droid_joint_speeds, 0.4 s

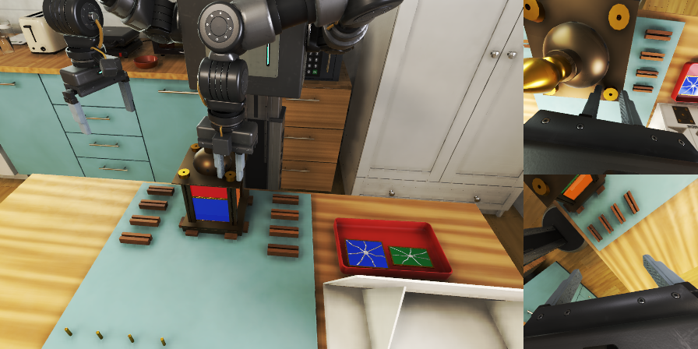R joints 131 32 -116 118 -72 29 101, 458 -232 273, 0 0 -100, 95 -31 0, 110. L joints 116 7 -112 99 -68 23 -1, 506 61 193, 0 -1 -100, 4 100 -1, 32. Torso joints 780. Base. Camera 1005 224 610, -77 -14 -63, -19 98 1

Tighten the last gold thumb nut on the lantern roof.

[0.00, 0.00, 0.00, 0.00, 0.00, 0.00, 0.00, 0.00, -0.03, 0.01, 0.06, 0.00, -0.07, -0.03, 2.05, 0.71, 0.000, 0.000, 0.000, 0.000]
